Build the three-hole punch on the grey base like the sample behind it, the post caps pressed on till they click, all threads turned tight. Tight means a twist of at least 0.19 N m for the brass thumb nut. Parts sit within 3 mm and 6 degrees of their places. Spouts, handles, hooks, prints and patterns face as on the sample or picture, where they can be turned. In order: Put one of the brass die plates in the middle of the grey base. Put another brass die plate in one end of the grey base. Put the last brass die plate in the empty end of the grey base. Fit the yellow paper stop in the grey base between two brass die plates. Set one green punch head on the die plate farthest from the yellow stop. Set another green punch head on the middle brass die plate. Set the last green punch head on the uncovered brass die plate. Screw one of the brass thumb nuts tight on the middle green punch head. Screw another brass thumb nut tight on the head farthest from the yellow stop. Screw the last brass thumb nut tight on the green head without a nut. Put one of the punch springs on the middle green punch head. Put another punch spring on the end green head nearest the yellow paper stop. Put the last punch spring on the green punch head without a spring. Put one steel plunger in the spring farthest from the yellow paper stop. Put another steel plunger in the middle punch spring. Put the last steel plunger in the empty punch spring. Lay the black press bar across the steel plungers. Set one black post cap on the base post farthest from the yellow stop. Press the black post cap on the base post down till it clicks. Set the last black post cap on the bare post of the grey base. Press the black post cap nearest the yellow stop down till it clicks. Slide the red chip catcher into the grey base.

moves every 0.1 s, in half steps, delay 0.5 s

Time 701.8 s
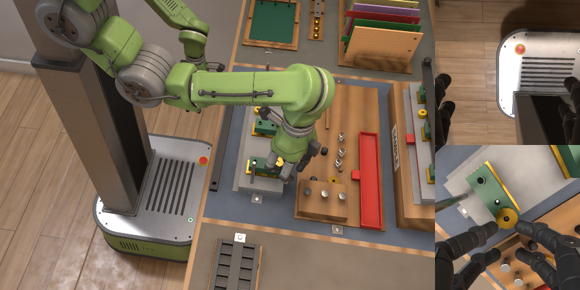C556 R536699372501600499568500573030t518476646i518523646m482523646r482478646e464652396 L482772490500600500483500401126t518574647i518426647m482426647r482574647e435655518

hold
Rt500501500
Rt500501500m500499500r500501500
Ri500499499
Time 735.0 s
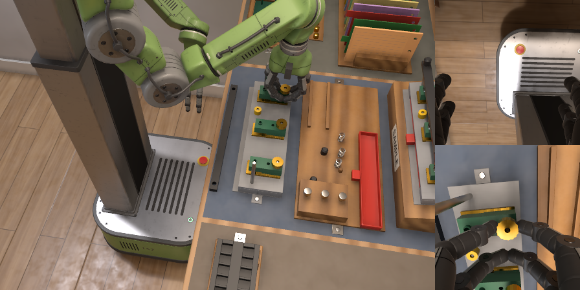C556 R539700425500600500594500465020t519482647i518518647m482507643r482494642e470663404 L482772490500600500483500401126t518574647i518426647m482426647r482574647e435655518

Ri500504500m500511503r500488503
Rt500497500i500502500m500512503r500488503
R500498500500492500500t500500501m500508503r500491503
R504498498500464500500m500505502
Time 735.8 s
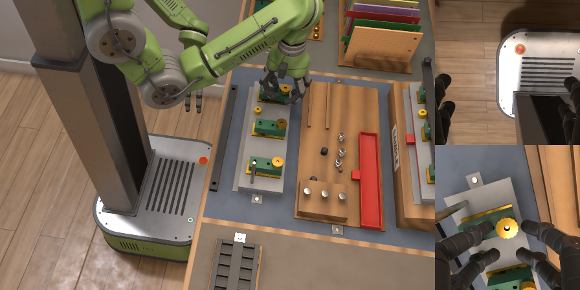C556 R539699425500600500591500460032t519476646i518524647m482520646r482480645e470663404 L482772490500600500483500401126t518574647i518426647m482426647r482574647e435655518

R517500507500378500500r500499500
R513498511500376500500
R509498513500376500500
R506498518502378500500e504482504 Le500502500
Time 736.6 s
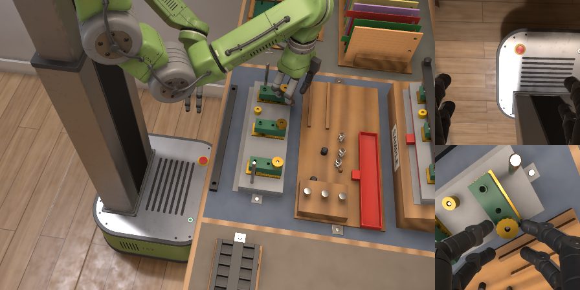C556 R545700427500600500546501589031t519477647i518523647m482523647r482477646e475659405 L482772490500600500483500401126t518574647i518426647m482426647r482574647e435655518

R496500504t500499500i500499500r500504500
R500500496500518500500t499503499i500496499m500498499r500502500
R503500490500562500500t499513495i500483493m500485494r500515494
R503500486500596500500t500522491i500471486m500474487r500525488
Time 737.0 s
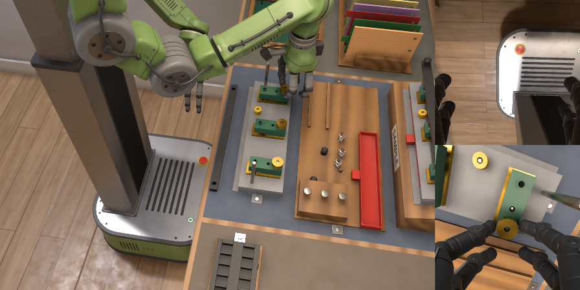C556 R545699431500600500463500593023t519481647i518520647m482519647r482480646e475656406 L482772490500600500483500401126t518574647i518426647m482426647r482574647e435655518

R500498482500614500500t500522490i500470485m500474487r500525487
R496498482500622498500t500520491i500472487m500485493r500515493
R492498483500622498500t500517493i500476490m500490496r500510496
R490498483500624500500t500515494i500479491m500493497r500507497
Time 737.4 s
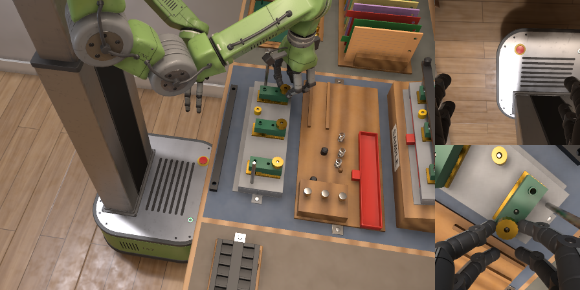C556 R545700431500600500467500594020t518482647i518518647m482514645r482485646e475657406 L482772490500600500483500401126t518574647i518426647m482426647r482574647e435655518

R487498485500624500500t501513495i500481493m500495498r500505498
R483498489500624500500t500512496i500483494m500497499r500503499
R483498491500622500500t500511496i499484494m500498499r500502499
R482500496500624500500t500510497i499486495m500499500r500501500
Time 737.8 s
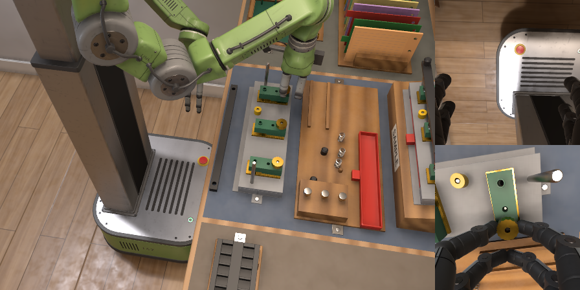C556 R545700427500600500548500588018t518483646i518518646m482505642r482494642e474659405 L482772490500600500483500401126t518574647i518426647m482426647r482574647e435655518

R482500500500612500500t500506498i500490497m500499500r500501500
R488500501500580500500t500502500i500498500m500499500r500501500
R492500501500546500500t500500499i500501500m500500499r500500499
Rt500499500i500502500m500501500r500499500
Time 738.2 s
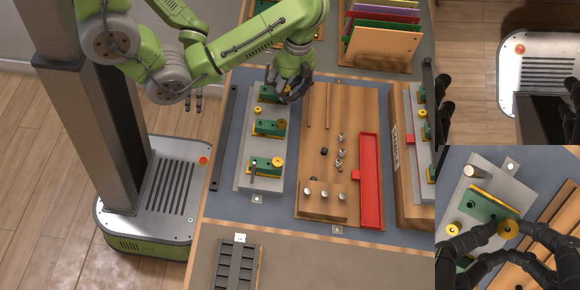C556 R542700425500600500598500518019t518483647i518518647m482505643r482493643e472662404 L482772490500600500483500401126t518574647i518426647m482426647r482574647e435655518

R498500498t500499500i500502500m500502500r500498500
Rt500498500i500502500m500503500r500497500
Rt500494499i500505499m500510501r500492501
Ri500503499m500513502r500489502
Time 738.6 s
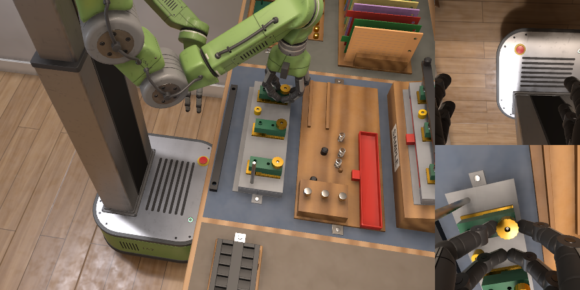C556 R539699425500600500592500460021t518482647i518519647m482506643r482492643e470663404 L482772490500600500483500401126t518574647i518426647m482426647r482574647e435655518

Rt500497500m500512503r500490503
R500500498500492500500m500508502r500492502
R504500498500466500500t500501500m500505502r500495502
R508498497500434500500
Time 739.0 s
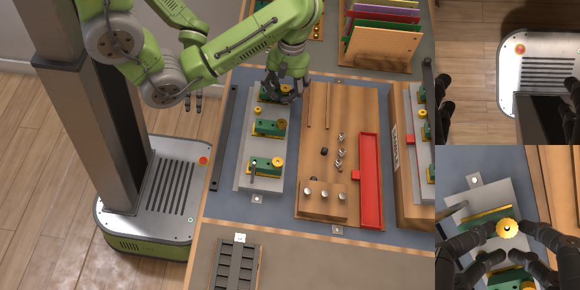C556 R539700425500600500591500458027t518479647i518522647m482509643r482489643e470663404 L482772490500600500483500401126t518574647i518426647m482426647r482574647e435655518

R514498499500404500500
R516500501500386500500m500501500
R516500505500378500500
R515500507500376500500
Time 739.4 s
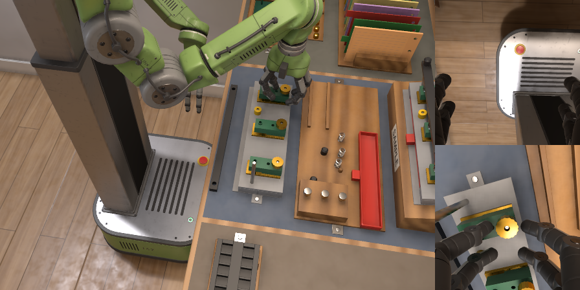C556 R539700425500600500594500467032t518476647i518523646m482521646r482478646e470663404 L482772490500600500483500401126t518574647i518426647m482426647r482574647e435655518

R513498511500376500500
R511498513500376500500
R507498515500378500500
R502500518500378500500t500503500i500497500m500496500r500504500
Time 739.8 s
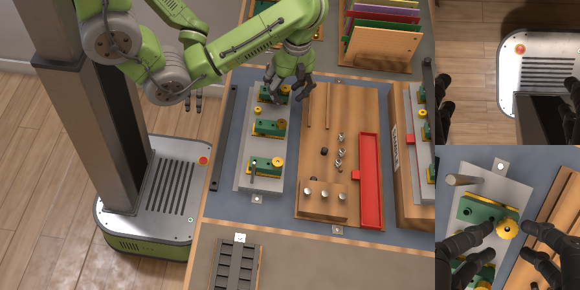C556 R543700425500600500591500541031t518477646i518524646m482523646r482477647e473661404 L482772490500600500483500401126t518574647i518426647m482426647r482574647e435655518

R498500518500376500500t500504500i500496500m500495500r500505500
R495500516502388500500t500504500r500505500
R495498510502422500500t500504500i500496500m500495500r500505500
R496500504500464500500t500502500i500496500
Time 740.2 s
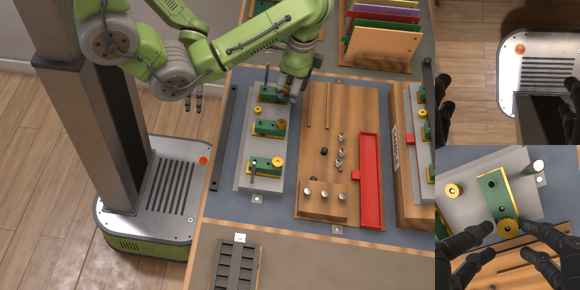C556 R545699428500600500526500597031t518477646i518524646m482523646r482477647e475659405 L482772490500600500483500401126t518574647i518426647m482426647r482574647e435655518

R500498496500516500500t500499500i500496500
R503500490500560500500t500508497i500490496m500490496r500510496
R503500484500596500500t500518493i500477490m500478490r500523489
R502498482500616500500t500524489i500468483m500470483r500530483
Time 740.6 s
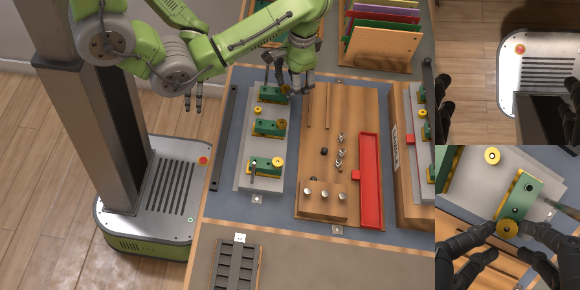C556 R545700431500600500453500588023t518480647i518520646m482518646r482482647e475657406 L482772490500600500483500401126t518574647i518426647m482426647r482574647e435655518

R498498480500624500500t500520491i500470485m500480489r500521489
R496498480500624500500t500519492i500472487m500484492r500516492
R492498483500624500500t500516493i500475489m500487494r500513494
R489498485498624500500t500515494i500477490m500489495r500511495
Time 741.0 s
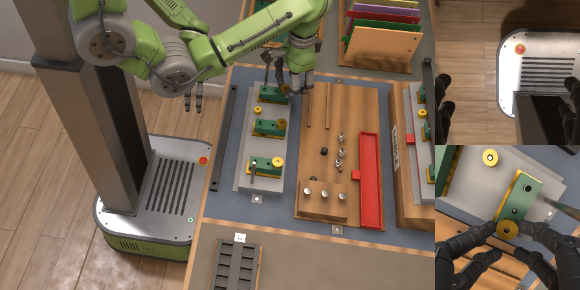C556 R545700430500600500484500599019t518483646i518518646m482508643r482492643e475658406 L482772490500600500483500401126t518574647i518426647m482426647r482574647e435655518

R485498487498624500500t500513495i500479492m500490496r500510496
R483498489500624500500i500481492m500491496r500508496
R481498494500624500500t500512496i500482493m500493497r500507497
R482498498500614500500t500508497i500488496m500495498r500505498
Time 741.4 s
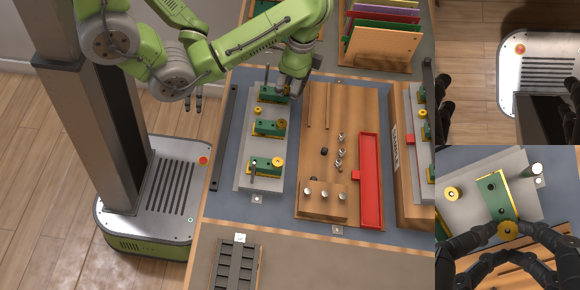C556 R544700427500600501566500575018t518484646i518517646m482506642r482495642e474660405 L482772490500600500483500401126t518574647i518426647m482426647r482574647e435655518

R486500497500580500500t500502499i500497499m500499499r500501499
R492500497500546500500t500500499i500501500m500501500r500499500
R496500498500520500500t500499500i500501500m500501500r500499500
Rt500499500i500502500m500502500r500498500
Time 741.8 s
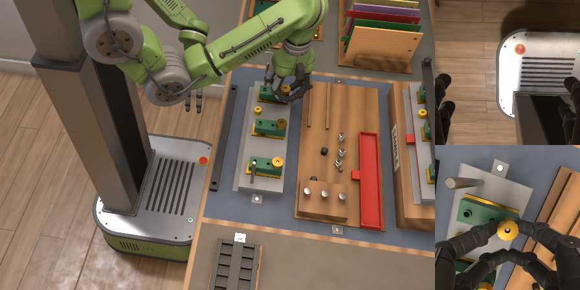C556 R541700425500600500600500497019t519483646i518518646m482506643r482495643e471663404 L482772490500600500483500401126t518574647i518426647m482426647r482574647e435655518

Rt500498500i500502500m500502500r500498500
Rt500495500i500505500m500509501r500491501
Rt500495500i500504500m500512503r500488503
Rt500497500i500502500m500512503r500488503
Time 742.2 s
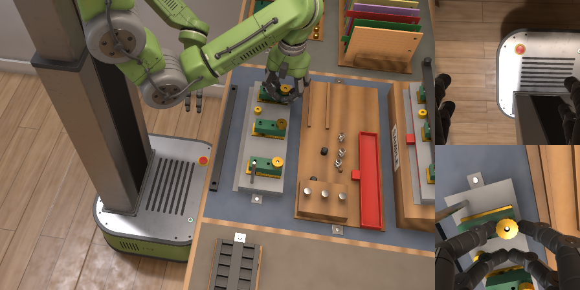C556 R539700425500600500591500458022t519481646i518519647m482508643r482493643e470664404 L482772490500600500483500401126t518574647i518426647m482426647r482574647e435655518

R500498498500492500500m500508502r500491502
R504498498500468500500t500501500m500505501
R508500497500438500500r500497501
R512500497500408500500
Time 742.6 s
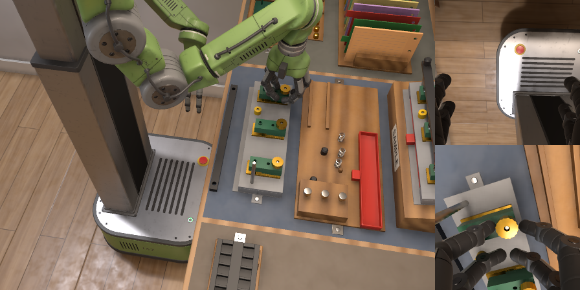C556 R539700425500600500591500458030t519477646i518523647m482514644r482486644e470664404 L482772490500600500483500401126t518574647i518426647m482426647r482574647e435655518

R516500499500388500500
R516498505500378500500r500499500
R517498507500376498500
R513498511500376498500
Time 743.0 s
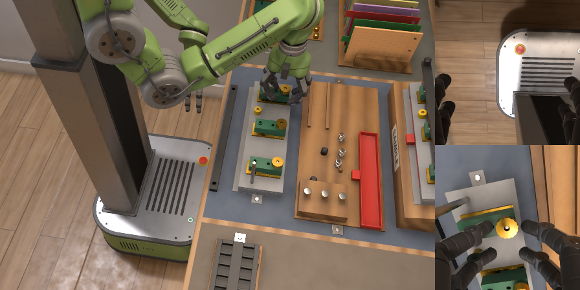C556 R540700425500600500598500479031t519476646i518524647m482523646r482478646e471663404 L482772490500600500483500401126t518574647i518426647m482426647r482574647e435655518

R509500513500378500500e508482505 Le500500502
R505500516500378500500e508482505
R504498518500378500500t500503500i500496500m500497500r500503500e504484504 Le502500498
R500498518500376500500t500505500i500495500m500496500r500505500
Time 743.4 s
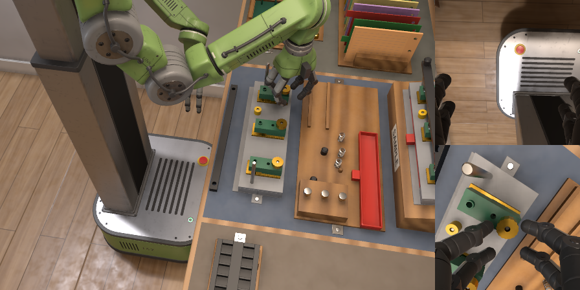C556 R543700426500600500581500559031t519477646i518524647m482523646r482477647e473661405 L482772490500600500483500401126t518574647i518426647m482426647r482574647e435655518

R495500516500386500500i500495500m500496500
R495500512502416500500t500505500i500495500m500496500r500505500
R496498504502458500500t499500500i500496500m500496500r500504500
R500498496500512500500t500507497i500490496m500491497r500510496
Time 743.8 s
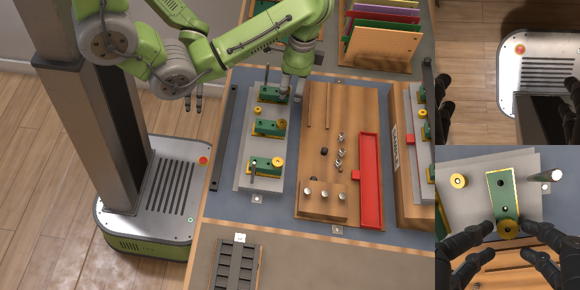C556 R545700429500600500506500600030t519477646i518523647m482523646r482477647e475658406 L482772490500600500483500401126t518574647i518426647m482426647r482574647e435655518

R501500490500558500500t500517492i500475488m500477489r500523489
R503500486500594500500t500525488i500465481m500469483r500531482
R500498482500614500500t500522490i500469484m500478488r500522488
R498498480500622500500m500483492r500517492
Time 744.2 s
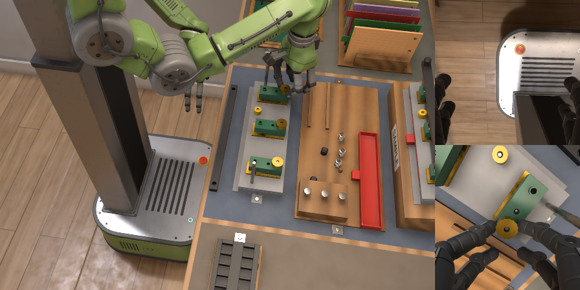C556 R545700431500600500449500586022t519481647i518519647m482518646r482482647e475656406 L482772490500600500483500401126t518574647i518426647m482426647r482574647e435655518

R494498480500624500500t500520491i500471486m500485493r500515493
R490498483498622500500t500519492i500472487m500486494r500514494
R487498485498622500500t500518493i500473488m500487494r500512494
R483498487500624500500t500517494i500475489m500489495r500511495
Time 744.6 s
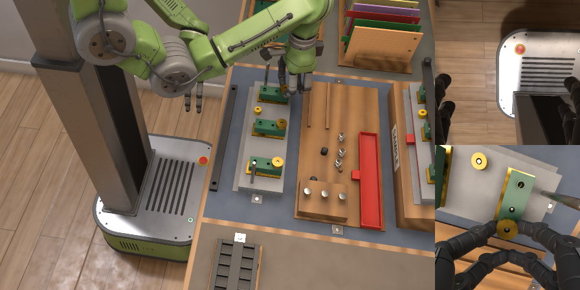C556 R545700429500600500504500600018t518483646i518517646m482505641r482495641e475658406 L482772490500600500483500401126t518574647i518426647m482426647r482574647e435655518

R481498492500624500500t500515494i500477490m500491495r500509495
R482500496500624500500t500514494i500479491m500493496r500507496
R482500500500614500500t500509497i500486495m500496498r500504498
R486498499500582500500t500503499i500496499m500499500r500501500
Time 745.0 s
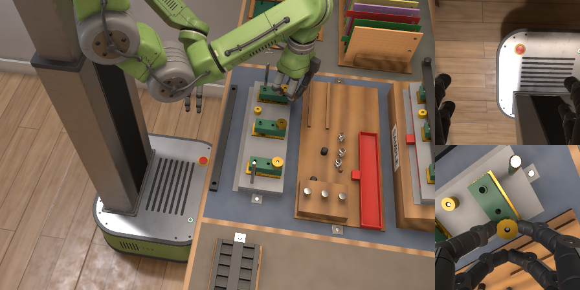C556 R543700426500600500580500561018t518483646i518517646m482506642r482495642e473660405 L482772490500600500483500401126t518574647i518426647m482426647r482574647e435655518

R492500501500548500500t500499500i500501500m500500501r500500501
R496500498500522500500i500501500m500501500r500499500
Rt500499500i500502500m500501500r500499500
R498500498t500498499i500502499m500502499r500498499
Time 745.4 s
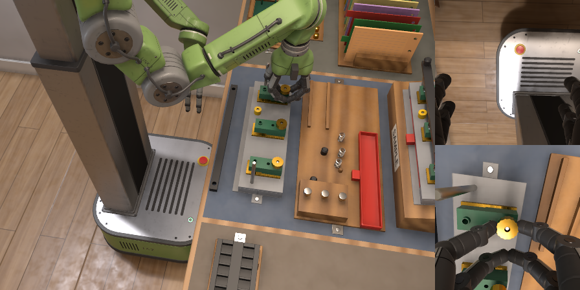C556 R540700425500600500598500479019t518483646i518518646m482506642r482494642e470663404 L482772490500600500483500401126t518574647i518426647m482426647r482574647e435655518

Rt500495500i500505500m500509501r500491501
Rt500495500i500504500m500512503r500488503
Rt500497500m500512503r500488503
R500500500500492500500i500501500r500491503
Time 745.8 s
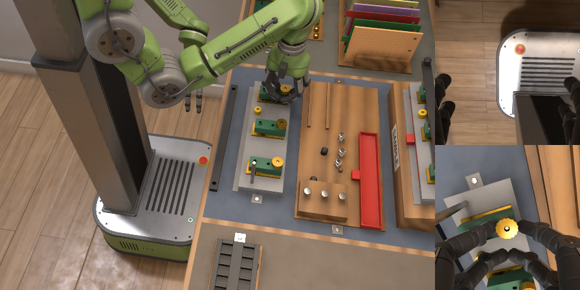C556 R539700425500600500590500457023t518480647i518519647m482508643r482493643e470663404 L482772490500600500483500401126t518574647i518426647m482426647r482574647e435655518

R504498498500468500500t500501500m500505501
R508498497500438500500m500503501r500496501
R512500497500406500500
R516500501500386500500
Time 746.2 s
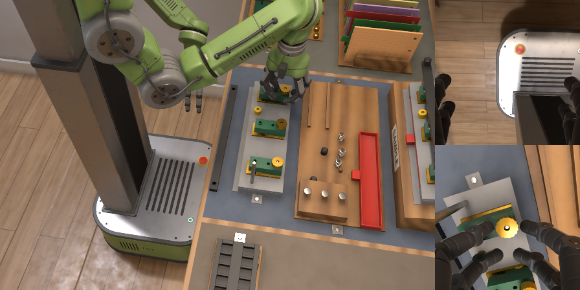C556 R539700425500600500591500458032t518476647i518523647m482518645r482483645e470663404 L482772490500600500483500401126t518574647i518426647m482426647r482574647e435655518

R518498504500378500500
R517498507500378500500
R513500511500376500500
R509500513500376500500
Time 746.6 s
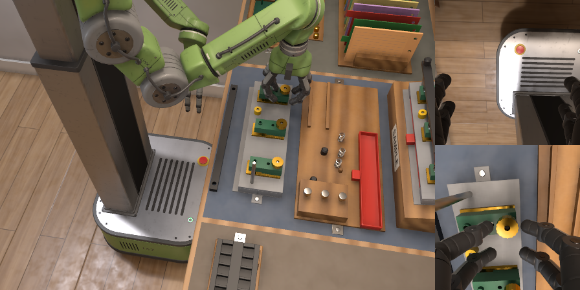C556 R541700425500600500600500497031t518477647i518524647m482523646r482477646e471662404 L482772490500600500483500401126t518574647i518426647m482426647r482574647e435655518

R507498515500376500500
R504498518502376500500t500503500i500497500m500497500r500503500
R500500518502378500500t500505500i500495500m500495500r500505500
R495500516500386500500t500505500i500495500
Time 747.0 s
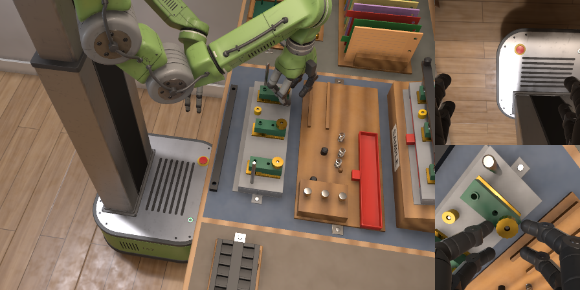C556 R544700426500600500566500575031t518477647i518524647m482523646r482477647e474660405 L482772490500600500483500401126t518574647i518426647m482426647r482574647e435655518

R495498512500418500500t500505500i500495500m500495500r500505500
R496498504500458500500t500501499i500498499m500499499r500502499
R500498498500512498500t500512496i500483494m500484494r500516494
R501500492500556498500t500521490i500471485m500473486r500528486
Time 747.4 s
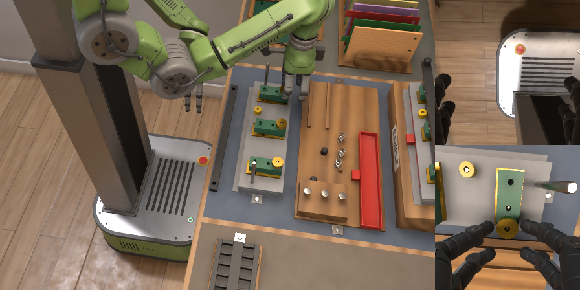C556 R545700430500600500484500599027t518479647i518522647m482521646r482478647e475658406 L482772490500600500483500401126t518574647i518426647m482426647r482574647e435655518

R503498486500592500500t500524489i500467483m500470484r500530484
R502498482500614500500t500524488m500480489r500520489
R498498480500624500500t500521491i500471486m500484492r500516492
R494498480500624500500t500519492i500473488m500486494r500514494
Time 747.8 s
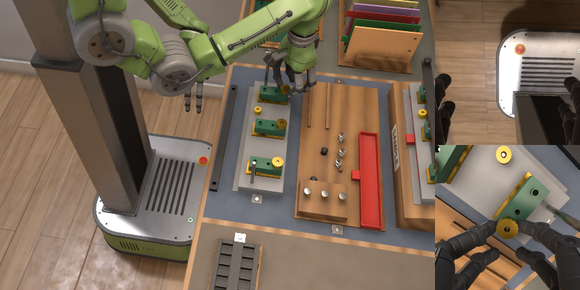C556 R545700431500600500453500588021t518481646i518518646m482515645r482485645e475657406 L482772490500600500483500401126t518574647i518426647m482426647r482574647e435655518

R492498483500624500500t500518493i500474489m500488495r500512495
R489498485500624500500t500516493i500476489m500489495r500510495
R485498487500624500500t500515494i500478491m500491496r500508496
R483498489500624500500t500513495i500481492m500494497r500506497
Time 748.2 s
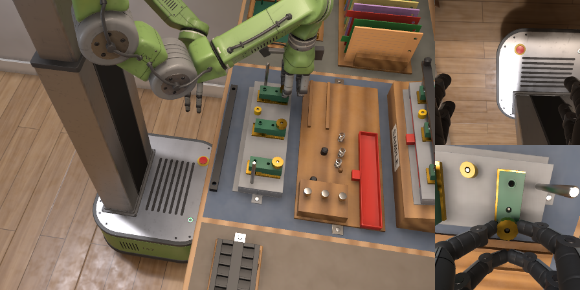C556 R545700428500600500526500597018t519483646i518517646m482505641r482495641e475659405 L482772490500600500483500401126t518574647i518426647m482426647r482574647e435655518

R481498494500622500500t500512496i500483494m500496498r500504498
R482500498500614500500t500508497i500488496m500497499r500503499
R486500499500584500500t500503499i500496499m500499500r500501500
R490500499500548500500t500500499i500501500m500500499r500500499
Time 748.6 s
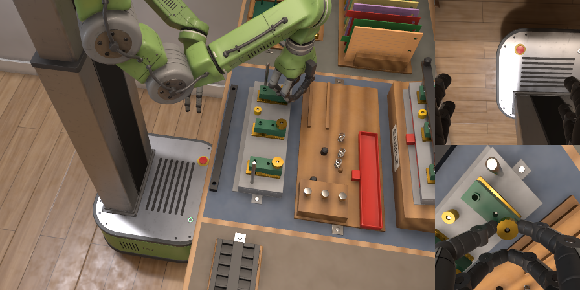C556 R543700425500600500591500541018t519483646i518517646m482505642r482494642e473661404 L482772490500600500483500401126t518574647i518426647m482426647r482574647e435655518

R494500499500520500500t500499500i500501500m500501500r500499500
Rt500499500i500501500m500502500r500498500
Rt500498499i500502499m500502500r500498500
Rt500495499i500505499m500509501r500491501
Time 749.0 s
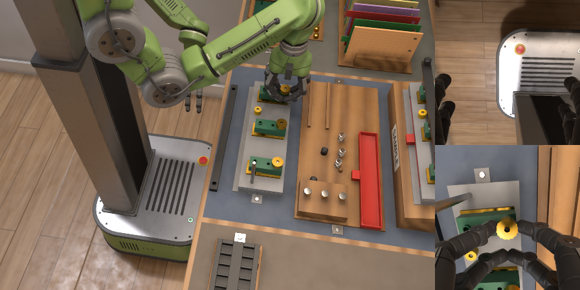C556 R539700425500600500594500466020t519482647i518518647m482506643r482493643e470663404 L482772490500600500483500401126t518574647i518426647m482426647r482574647e435655518

Rt500495500m500512503r500489503
Rt500497500i500503500m500512503r500488503
R500500500500498500500t500500501i500500501m500509503r500492503
R504498498500476500500r500495501
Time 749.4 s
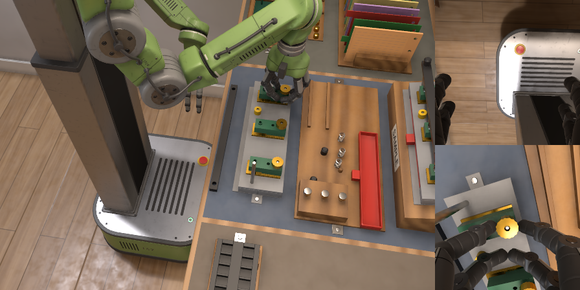C556 R539700425500600500591500458024t519480647i518520647m482508643r482492643e470663404 L482772490500600500483500401126t518574647i518426647m482426647r482574647e435655518

R508498497500450500500i500499500m500503501r500497501
R510500497500422500500
R514500499500402500500
R514500501500390500500r500499500
